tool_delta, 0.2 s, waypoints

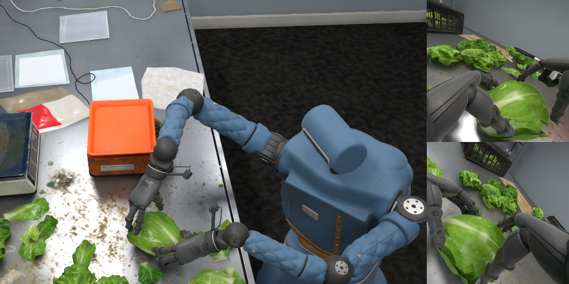R -142 1301 1199, 0 100 0, -62 0 -78, 96, tips 17 -13 122, 29 106 123, 6 107 125, -13 40 67. L -71 1333 1131, -56 56 61, 70 -7 71, 89, tips 17 7 124, 28 -97 125, 6 -100 125, -17 -94 121. Camera 1382, 3 64 77, 100 -4 0

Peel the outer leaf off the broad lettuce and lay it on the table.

R501500500500500500489t500511502i499489501m500489500r500500500 L500499501500499500496t499498500i501502500m500502500r500501500
